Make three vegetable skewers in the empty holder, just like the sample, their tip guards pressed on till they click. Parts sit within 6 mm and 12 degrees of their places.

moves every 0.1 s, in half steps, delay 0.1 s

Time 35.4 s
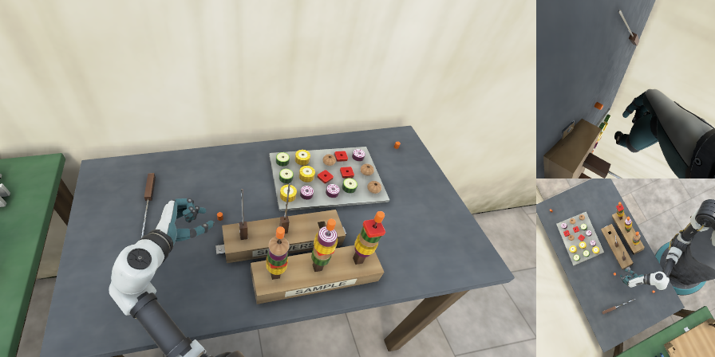C550 R467672371580534549446508584017t515524624i516568625m506544574r490540566l478539559e490674270

R448500527488464508500t500507499i500492498m500500497r500500497l501500497
R450502528488464510500t499501500i499501500m500500501r500500501l501500500
R452502528488464510500l500500501
R452502528488464510500t500496501m500500502r500500502
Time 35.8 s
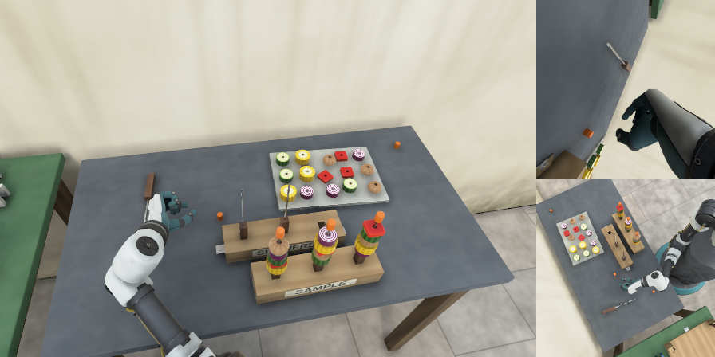C550 R456674377563544564426510567012t515528624i515565625m506544573r490540565l479539558e489674273

R453502530488464510500
R453504530488464508500
R455504529488464508500
R455504529488464510500
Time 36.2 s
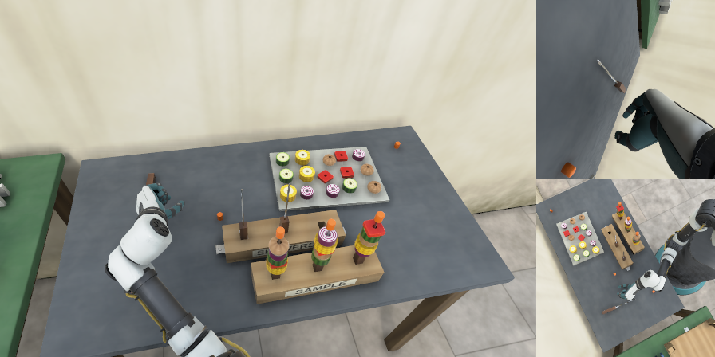C550 R447675384546552572413510548017t515525624i515568625m506544574r490540566l479539559e490672279

R455504531488464510500
R455504531487464511500
R455506531487464511500
R455506531488464510500
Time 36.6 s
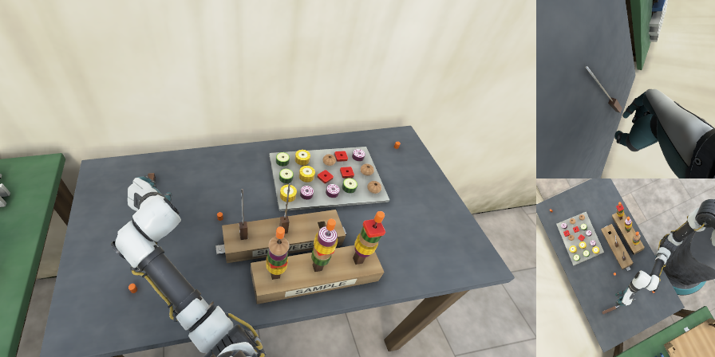C550 R435677391520562576402507520017t515524624i515568625m506544574r490540566l479539559e492669289

R457510530488464508500
R463510528490468507500
R471512522492474507500
R481512512494484506500
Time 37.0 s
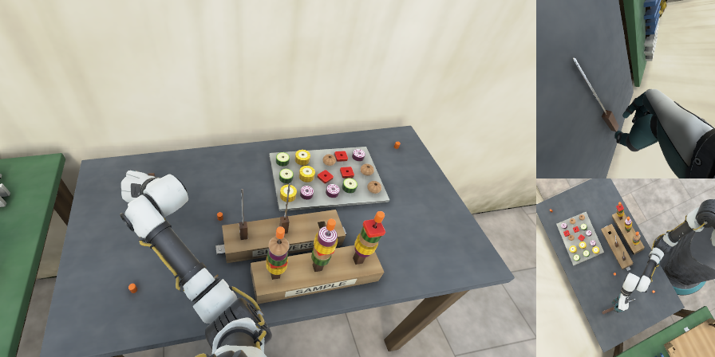C550 R426680398499568574400502497017t515525624i515568625m506544574r490540566l479539559e493664300

R489508504497492503500
R496502499
R499498496500498500500
hold
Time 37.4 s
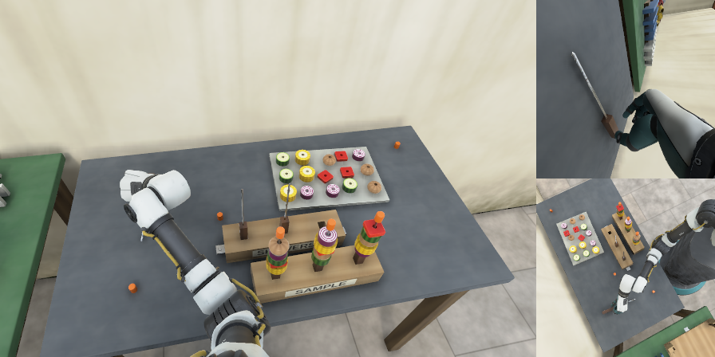C550 R424682399494569572400500491017t515525624i515568625m506544574r490540566l479539559e492662303

hold
R500510500
R500520500
R501524497498500501500
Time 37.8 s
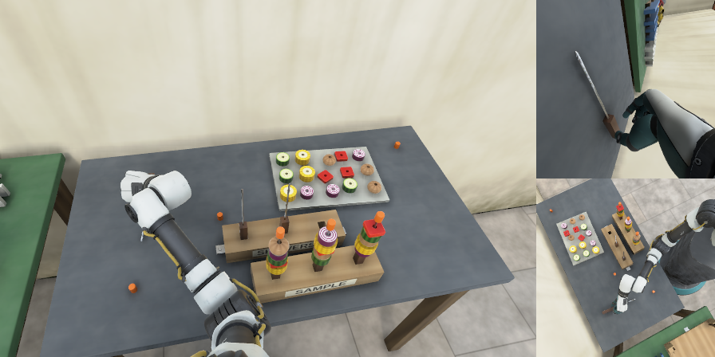C550 R424684400493569572400500491017t515525624i515568625m506544574r490540566l479539559e492662303

R501522497t500506500i500496500
R501518497
R499514498t500506500i501495500
Rt500505500i501495500
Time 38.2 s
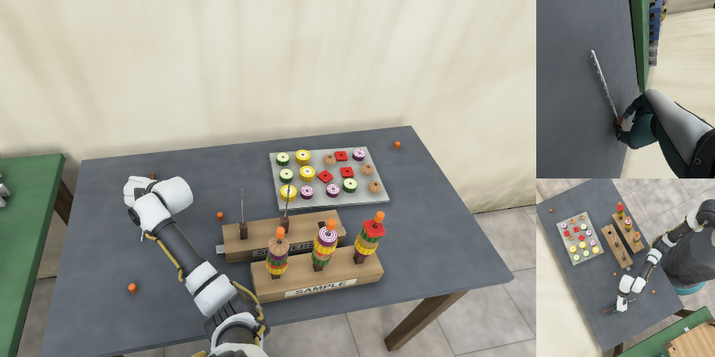C550 R424689400493570571400500490010t515529624i515565625m506544574r490540566l479539559e492663302

Rt500504500
Rt500505500i500495500
Rt501510497i501490497m500500499r500500499l500500499
Rt502521492i503479492m500500497r500500497l500500497
Rt503530486i505471486l501500497
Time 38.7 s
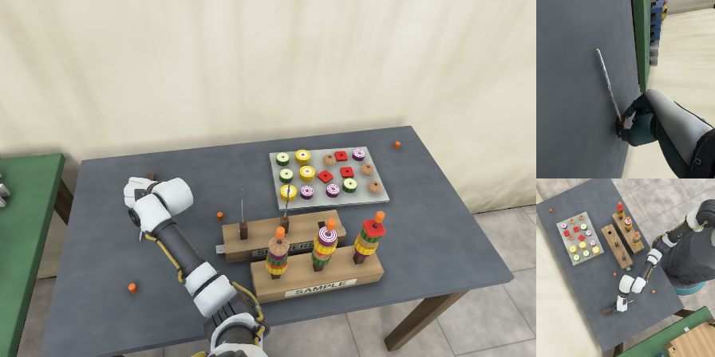C550 R424690400493570571400500490005t515533625i515562626m506544574r490540566l479539559e492663302

Rm500500497r500500497
R499486498t503530487i506470486m500500497r500500497l501501498
R499466498498500501500m500500497l501501498
R497444503490500501500m500500497r500500497l500500498
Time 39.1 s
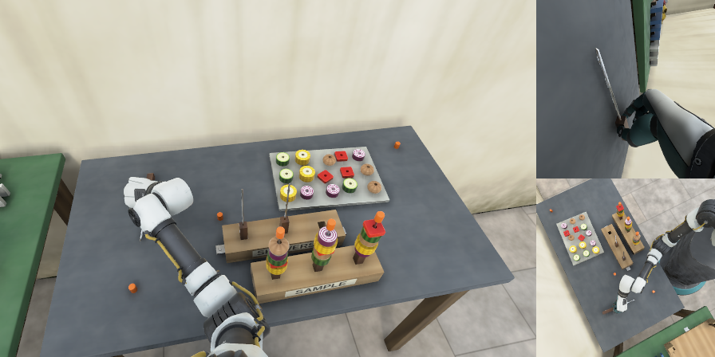C550 R424689400493570571400500491003t515535624i517561625m506544570r490540562l479540556e492663302

R494430508477502501500m500500497l500500498
R493430511465504501500m500500497r500501497l500500498
R494432508460504500500
R499438503460504500500m500500497r500501498l500501498
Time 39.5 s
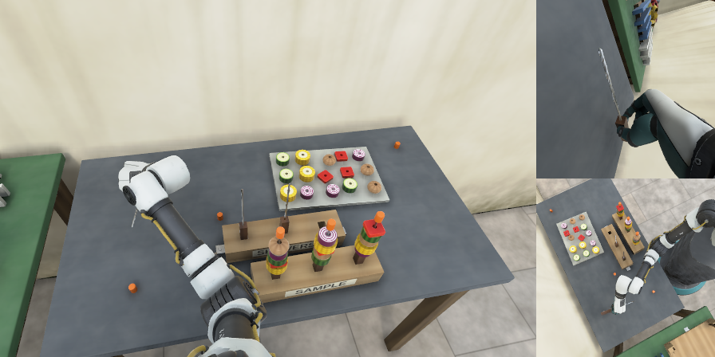C550 R423678401494580560400498492003t515534624i515561625m507544566r490540559l479540553e489657310

R503440497462502499500
R505448494468502499500m500501498r500501498
R506460494479500498500
R505476494487500498500
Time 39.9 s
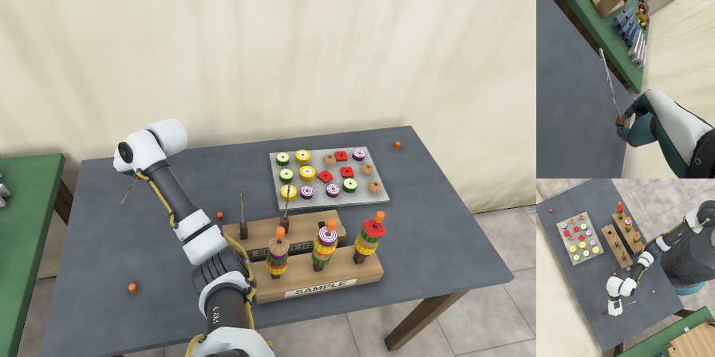C550 R423667401495593538400496495003t515534624i515561625m507544563r490541557l478541551e485647320

Rr499501499l500501500
hold
hold
hold
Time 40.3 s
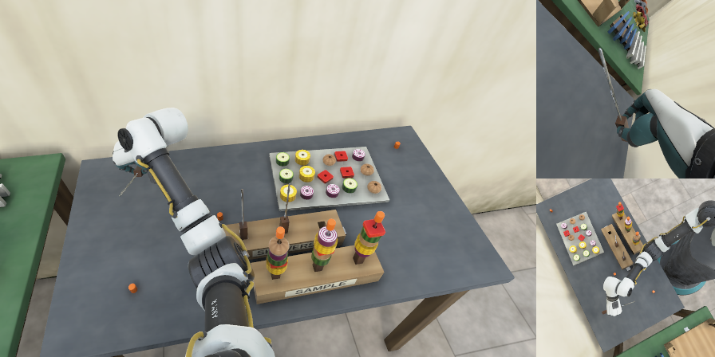C550 R424665400495595532400497495004t515534624i515561625m507545563r490543556l478542551e484645322

R501492496
R501482497e502486499
R499468498e499468498
R499452498e497452499
R499444496e497448499
